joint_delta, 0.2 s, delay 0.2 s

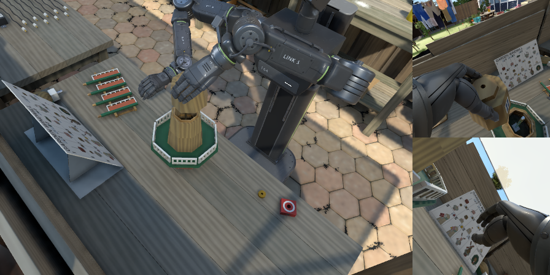R joints 88 80 -116 127 -25 -54 93, 538 -324 171, 72 -23 -66, 70 22 68, 24, tips 12 21 104, 18 57 106, 3 57 105, -10 58 102, -23 60 92. L joints 124 15 -94 66 103 -67 59, 595 -36 471, -3 -41 -91, -100 7 1, 81, tips 13 9 103, 18 -85 105, 3 -84 106, -11 -81 103, -23 -82 89. Torso joints 636. Base. Camera 977 345 972, -47 -37 -80, -69 72 8

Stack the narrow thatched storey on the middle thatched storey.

R500500500500500500500501t500500500r500500500l500500500 L424471594468597492237487t499466500i498523503m501519499r502507500l500500500 B500500500
